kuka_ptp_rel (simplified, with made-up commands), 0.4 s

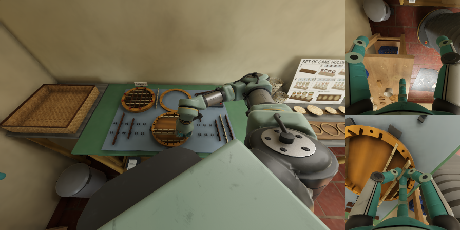R joints 64 57 -92 136 -152 101 81, 325 -245 63, 5 -2 -100, -85 52 -5, 1, tips 0 -10 147, 5 5 146, -6 5 145. L joints 114 77 -96 120 -123 129 -93, 358 402 317, 0 0 -100, 0 -100 0, 142, tips 0 82 147, 71 -41 147, -71 -41 147. Torso joints 417. Base. Head -30 53. Camera 89 -37 644, 52 -31 -80, -51 -86 0

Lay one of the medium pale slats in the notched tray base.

R: PTP_REL {A1 -0.57, A2 -0.07, A3 -0.48, A4 -0.22, A5 -1.55, A6 -0.13, A7 0.59}
R: GRIP(1.7)
R: SET_index({index_x 1.1, index_y -1.0, index_z 1.0})
